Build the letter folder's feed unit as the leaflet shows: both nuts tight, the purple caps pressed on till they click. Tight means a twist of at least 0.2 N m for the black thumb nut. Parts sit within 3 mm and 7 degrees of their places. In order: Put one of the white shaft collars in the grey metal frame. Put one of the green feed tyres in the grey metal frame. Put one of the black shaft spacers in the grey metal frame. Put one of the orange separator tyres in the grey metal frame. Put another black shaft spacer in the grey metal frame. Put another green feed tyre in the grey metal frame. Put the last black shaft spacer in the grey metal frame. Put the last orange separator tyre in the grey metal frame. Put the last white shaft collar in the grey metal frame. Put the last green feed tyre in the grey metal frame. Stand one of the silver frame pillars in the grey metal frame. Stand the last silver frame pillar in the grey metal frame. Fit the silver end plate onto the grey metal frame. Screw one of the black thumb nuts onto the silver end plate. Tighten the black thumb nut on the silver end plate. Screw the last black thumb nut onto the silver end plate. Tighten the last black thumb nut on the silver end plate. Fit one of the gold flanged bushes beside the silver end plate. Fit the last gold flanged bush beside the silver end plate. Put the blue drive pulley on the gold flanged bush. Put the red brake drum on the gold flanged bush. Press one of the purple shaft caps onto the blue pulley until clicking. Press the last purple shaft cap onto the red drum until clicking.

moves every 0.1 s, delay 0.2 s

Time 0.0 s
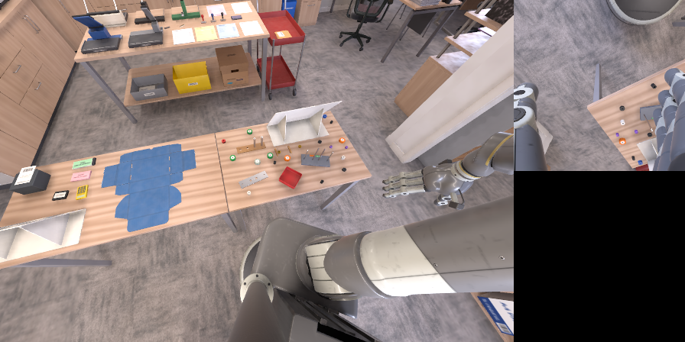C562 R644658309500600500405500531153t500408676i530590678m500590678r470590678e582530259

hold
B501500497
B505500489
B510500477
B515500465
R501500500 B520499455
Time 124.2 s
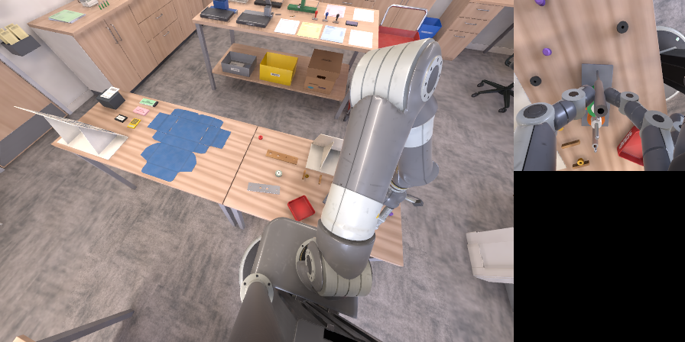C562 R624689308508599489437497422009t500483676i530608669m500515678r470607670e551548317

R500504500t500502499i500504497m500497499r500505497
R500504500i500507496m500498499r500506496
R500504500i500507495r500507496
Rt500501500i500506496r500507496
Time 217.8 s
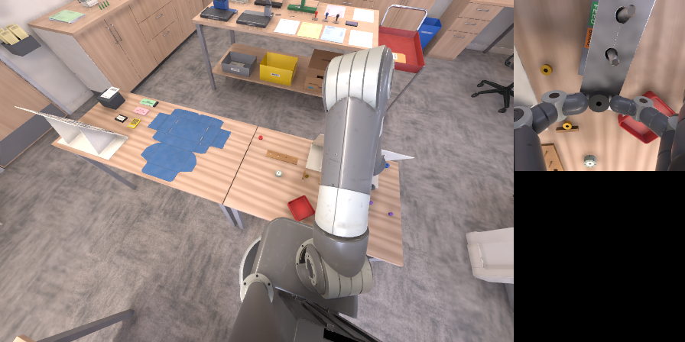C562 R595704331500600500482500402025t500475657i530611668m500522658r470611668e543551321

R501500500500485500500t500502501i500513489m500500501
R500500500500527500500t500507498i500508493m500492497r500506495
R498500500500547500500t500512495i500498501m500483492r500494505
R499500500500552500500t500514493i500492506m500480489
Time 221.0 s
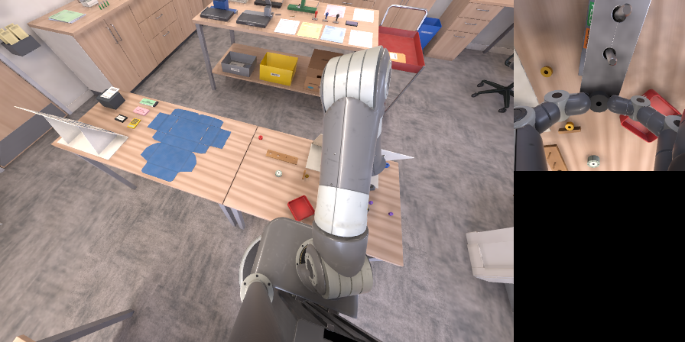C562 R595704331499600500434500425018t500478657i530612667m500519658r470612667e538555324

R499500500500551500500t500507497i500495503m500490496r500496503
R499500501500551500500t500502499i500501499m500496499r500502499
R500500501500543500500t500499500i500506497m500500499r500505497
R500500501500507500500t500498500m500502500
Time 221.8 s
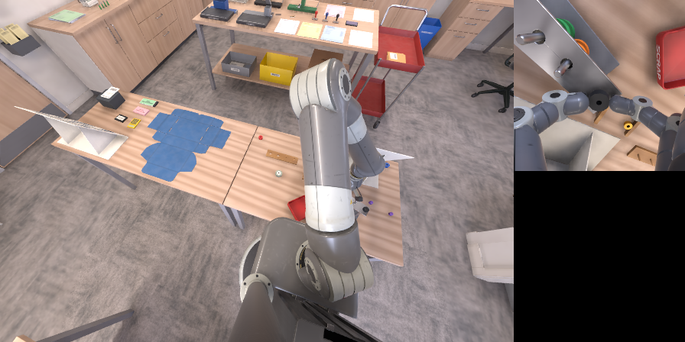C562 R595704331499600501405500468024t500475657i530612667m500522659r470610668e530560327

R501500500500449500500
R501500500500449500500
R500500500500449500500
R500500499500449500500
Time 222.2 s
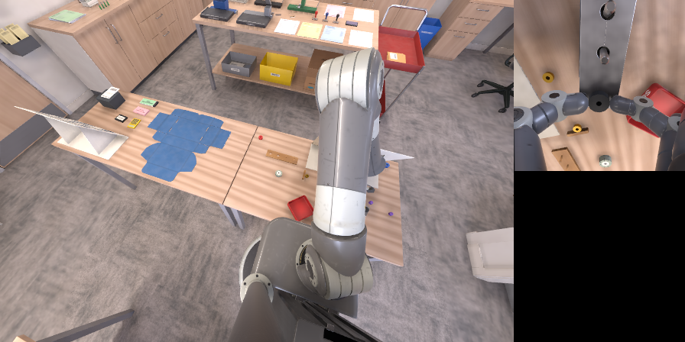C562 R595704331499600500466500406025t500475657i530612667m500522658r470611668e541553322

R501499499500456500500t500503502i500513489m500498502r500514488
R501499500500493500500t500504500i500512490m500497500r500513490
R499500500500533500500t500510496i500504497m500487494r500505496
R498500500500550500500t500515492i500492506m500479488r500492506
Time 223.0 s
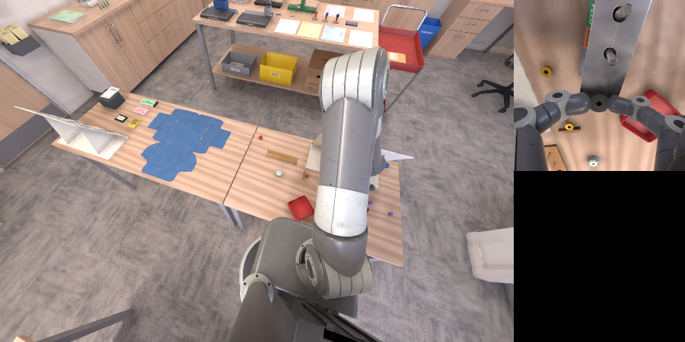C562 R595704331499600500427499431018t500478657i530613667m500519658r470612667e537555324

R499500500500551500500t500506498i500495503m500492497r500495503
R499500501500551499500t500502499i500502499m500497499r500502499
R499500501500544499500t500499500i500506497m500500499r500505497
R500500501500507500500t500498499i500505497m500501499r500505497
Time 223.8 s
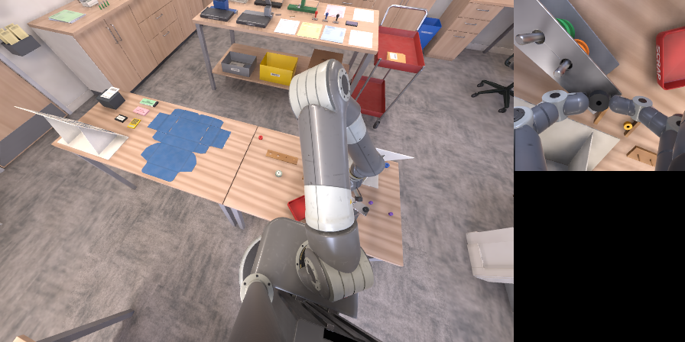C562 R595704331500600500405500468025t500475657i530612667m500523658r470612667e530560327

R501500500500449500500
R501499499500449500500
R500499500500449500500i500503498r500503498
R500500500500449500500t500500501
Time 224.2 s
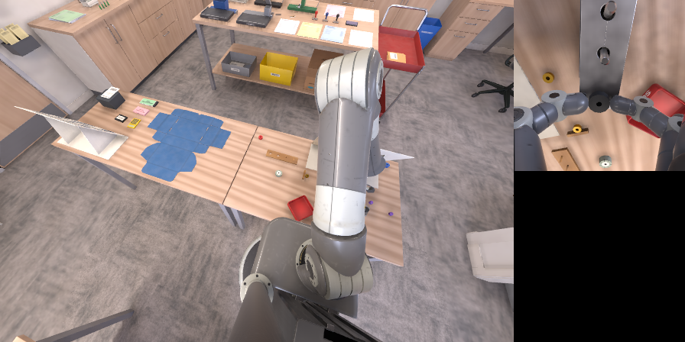C562 R595704331500600500457500410025t500475657i530612667m500523658r470612667e540553322

R501500500500457500500i500512490m500498502r500512490
R501499500500493500500t500502500i500509492m500499500r500510492
R499500500500532500500t500508497i500502498m500490496r500503498
R498500500500550500500t500514494i500492506m500481490r500493505
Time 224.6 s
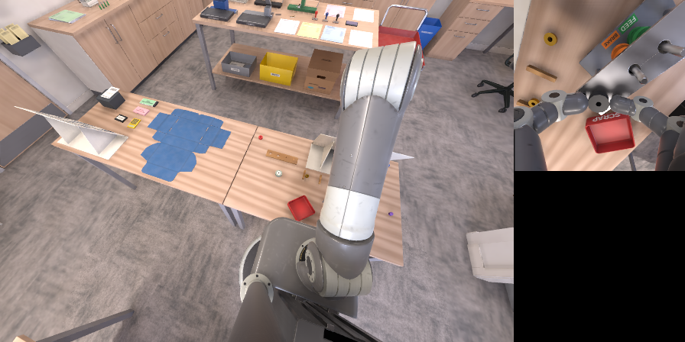C562 R595704331500600500506500400024t500475657i530621660m500522659r470622660e546550319

R499500500500552500500t500515493i500492506m500480489r500492507
R499500500500551500500t500512494i500492506m500483491r500492506
R499500500500551500500t500511495i500492505m500484492r500492506e480514511
R499500500500551500500t500509496i500492505m500486494r500492505
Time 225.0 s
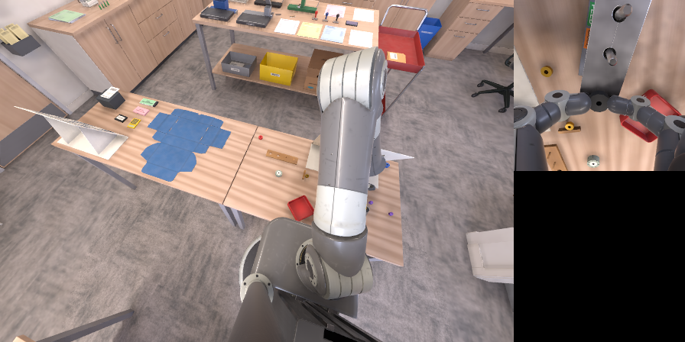C562 R595704331499600500427500431018t500478657i530613666m500519658r470614666e536556324

R499500501500551500500t500506497i500495503m500490496r500495503
R499500501500551500500t500502499i500502499m500496499r500502499
R499501501500544500500t500499500i500505497m500500499r500506496
R500501501500507500500t500498499i500505497m500502499
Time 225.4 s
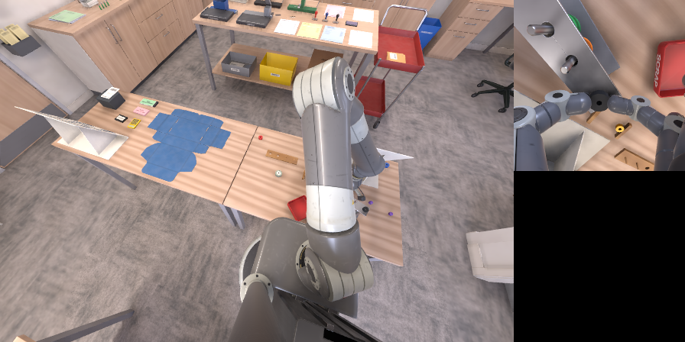C562 R595704331499600500400499494019t500478657i530608669m500520659r470609669e527563329

R500501500500468500500
R501500499500450500500t500499500m500501500r500505496
R501500499500447500500r500505496
R500500500500448500500e523482488
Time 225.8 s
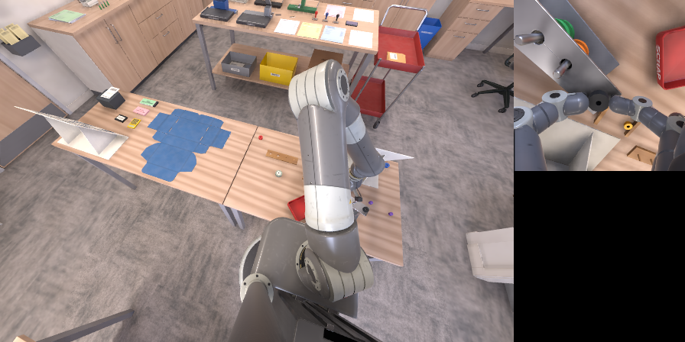C562 R595704331499600500405499468024t500475657i530612666m500522658r470609670e530561328

R500500500500449500500r500505496
R501499500500449500500
R501499500500449500500
R500500500500449500500
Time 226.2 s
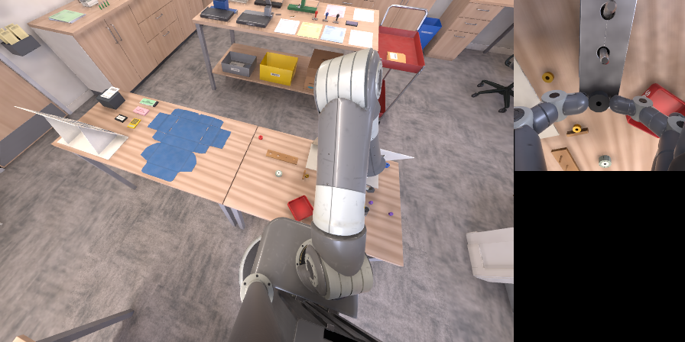C562 R595704331499600500457500410024t500475657i530612666m500522658r470609670e540553322

R500500500500457500500t500503500i500512491m500498500r500516488
R500499500500493500500t500509497i500507495m500488495r500513490
R500500499500532500500t500515493i500497502m500479489r500506495
R499500500500550500500t500515492m500479488r500496503
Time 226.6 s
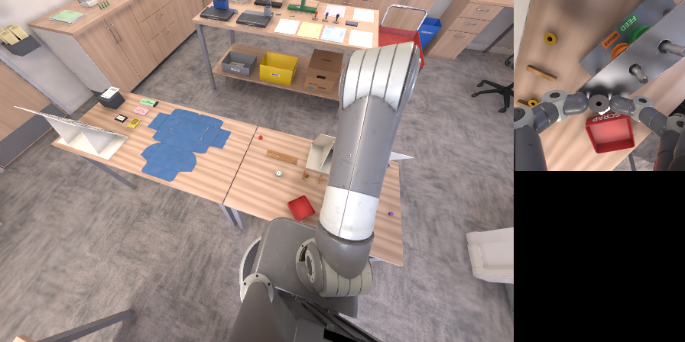C562 R595704331500600500499500400019t500477657i530620661m500519658r470619662e546550319

R499500500500552500500t500513494i500492506m500481491r500493505
R499500500500551500500t500511495i500492505m500484492r500495504
R499500500500551500500t500509496i500492505m500486494r500497502e479513510
R499500501500552500500t500508496i500492505m500489495
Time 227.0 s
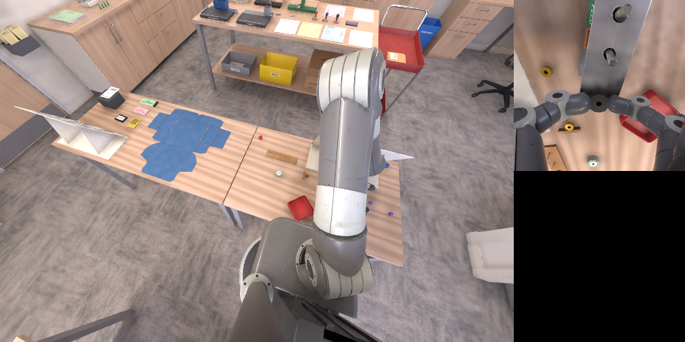C562 R595704331499600500427499431018t500478657i530609669m500519658r470609670e536556324

R499500501500551500500t500505498i500495503m500492497
R499500501500550499500t500502499i500501499m500497499
R500500501500547499500t500499500i500505497m500500499
R500501501500529500500t500498500m500501500
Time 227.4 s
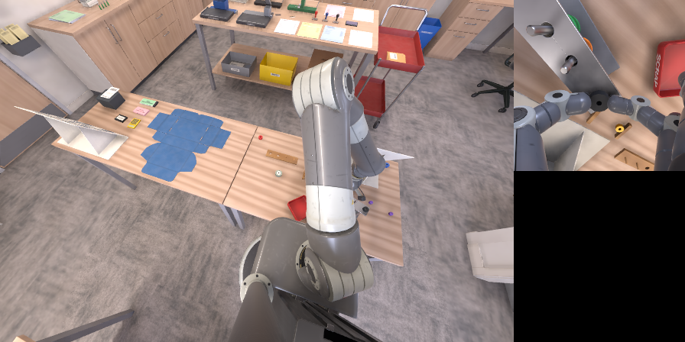C562 R595704331500600500400500503020t500477658i530605671m500520659r470608670e527563329

R500501501500510500500t500498499m500502499
R500500500500501500500
Rt500499500m500501500
R500500500500496500500
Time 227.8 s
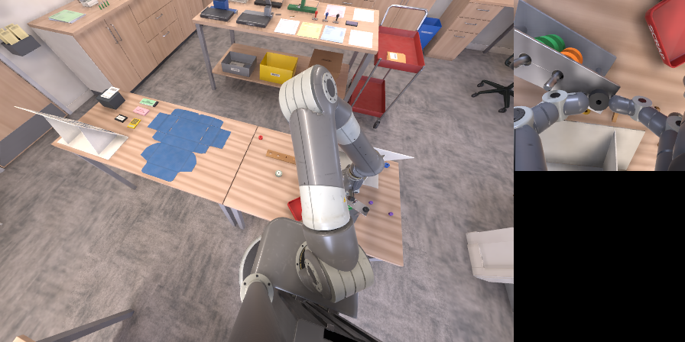C562 R595704332500600501402500521024t500475657i530608669m500522658r470608670e523566330

R500500499500478500500
R500500499500458500500
R501500499500450500500
R501500500500449500500e524481489
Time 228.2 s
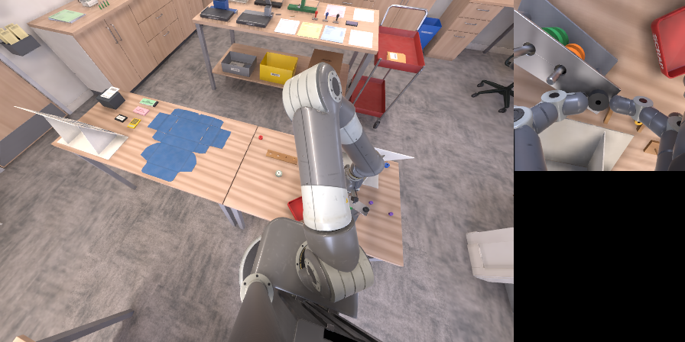C562 R595704331500600500401500487025t500474657i530608669m500522659r470608670e527563328

R500500500500448500500
R500499500500449500500i500503498r500503498
R500499499500449500500i500509493m500501501r500509493
R501500499500449500500i500511492r500511492
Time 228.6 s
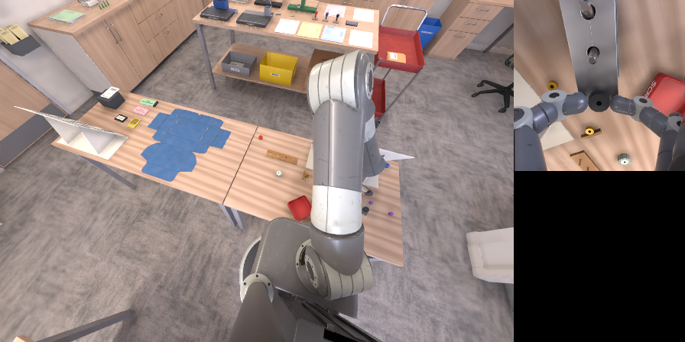C562 R595704331500600500449500414025t500474657i530610668m500522659r470610669e537555324

R501500500500449500500i500508494
R500500500500457500500t500500501i500509493m500497501r500509492
R500499500500494500500t500504499i500504497m500495498r500504496
R500500500500533500500t500503500i500504497m500498500r500504496
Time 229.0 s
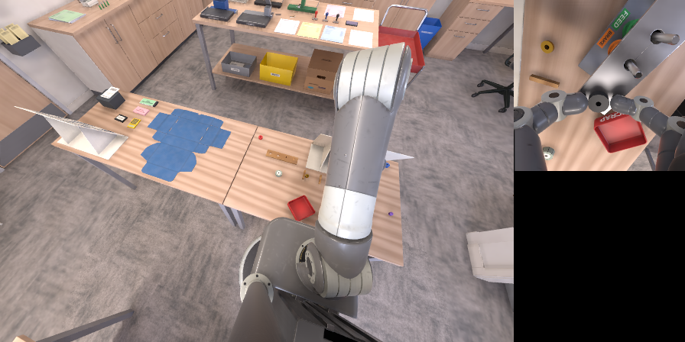C562 R595704331500600500511500401025t500474657i530621660m500523660r470620661e546550319

R499500500500549500500t500505498i500499501m500494497r500500501
R499500500500552500500t500508496i500496504m500486493r500494505
R499500500500552500500t500511494i500491507m500482490r500492506
R500500500500551500500t500509495i500491507m500485492r500492506
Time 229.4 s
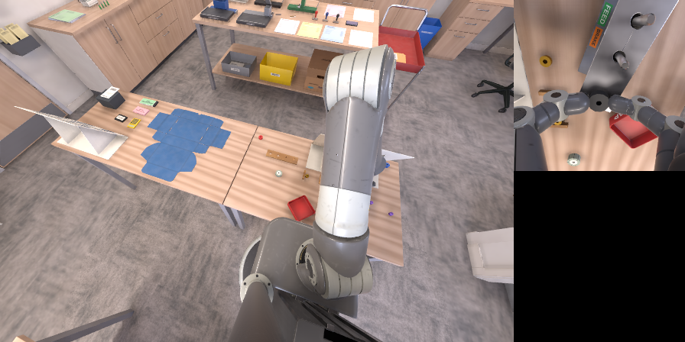C562 R595704331500600500450500413019t500477657i530622659m500519659r470621660e538554323

R500500501500550500500t500509497i500492506m500486494r500492506
R500500501500551500500t500506498m500491496r500495504e481515509
R500500501500551500500t500502499i500501499m500496499r500501499
R500500501500543500500t500499500i500505497m500500499r500505496
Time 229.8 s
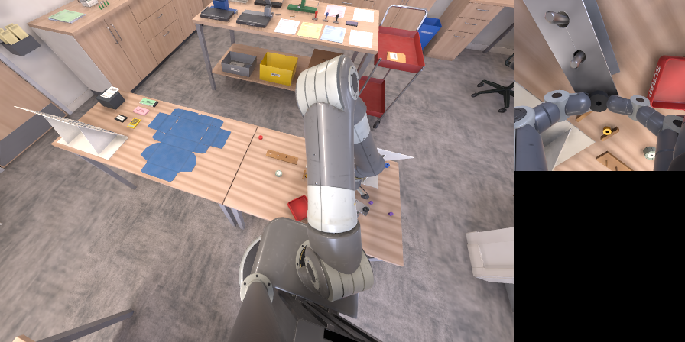C562 R595704331500600500403500475018t500478657i530612667m500519659r470612667e529561328

R500500501500507500500t500497499m500501499
R500500500500468500500m500501499
R501500499500451500500
R500500499500448500500t500499500
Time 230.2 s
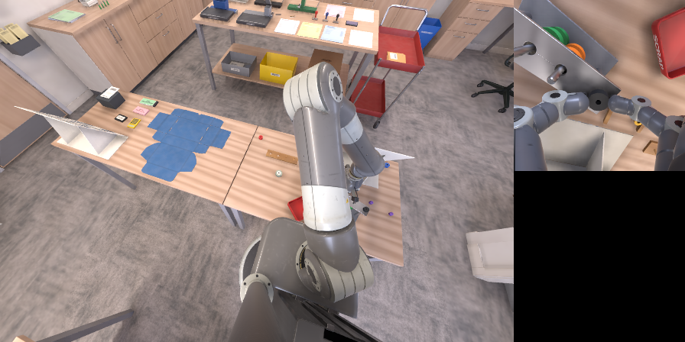C562 R595704331500600501403500478024t500475656i530617664m500521659r470616663e527563328

R500500499500448500500
R501500499500449500500
R501500499499449500500t500500501i500502498m500501500r500502498
R500499500499449500500
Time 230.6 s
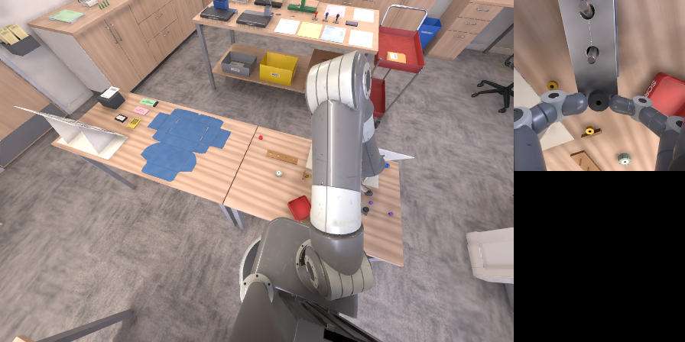C562 R595704331500600500440500420024t500474656i530617663m500522659r470617663e537555324

R500499501500449500500r500502499
R501500500500456500500t500504501i500507494m500498501r500507495
R500500499500493501500t500504499i500504497m500495499r500504497
R499500500500533501500t500500501i500504496m500498501r500504497
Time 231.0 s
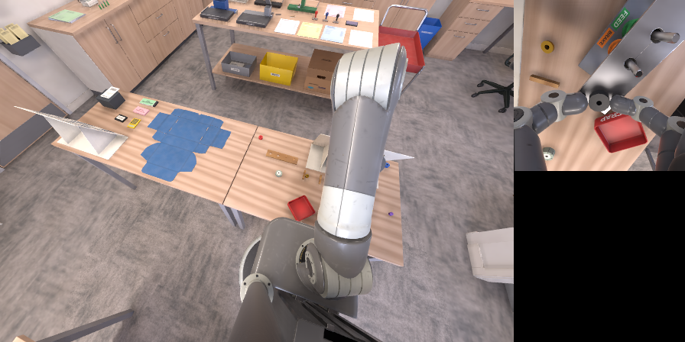C562 R595704331500600500512500401023t500475658i530622659m500522659r470622659e545550319

R499500500500549500500t500504498i500499501m500495498r500499501
R500500500500552499500t500508496i500495505m500489494r500493506
R500500500500552500500t500511495i500492506m500485492e480513511
R499500500500551500500t500509496i500492506m500487494r500492506
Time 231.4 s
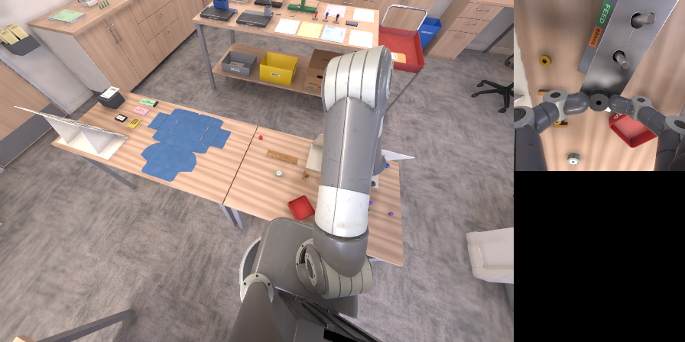C562 R595704331499600500451499413020t500477657i530622659m500520659r470622660e538555323

R500500500500551500500i500492506r500492506
R500500501500551500500t500506498i500499501m500491497r500495504
R500500501500551500500t500502499i500504497m500497499r500501499
R500500501500543500500t500499500i500507495m500500499r500505496
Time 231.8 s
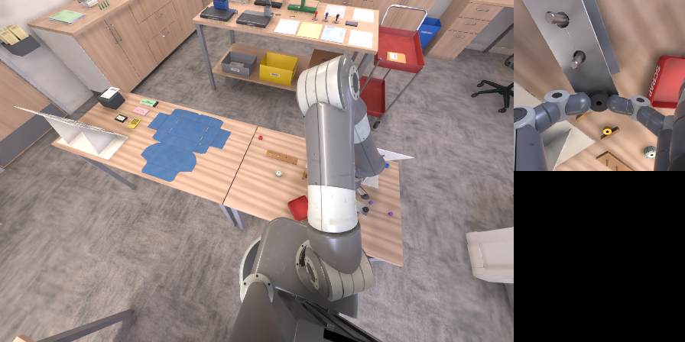C562 R595704331499600500403499475019t500478657i530609670m500519659r470612667e529562328

R500500500500507500500t500498500m500501499
R500500500500468500500t500498499i500504497m500501499
R500500499500451500500t500498500
R500500499500448500500t500499500m500501500
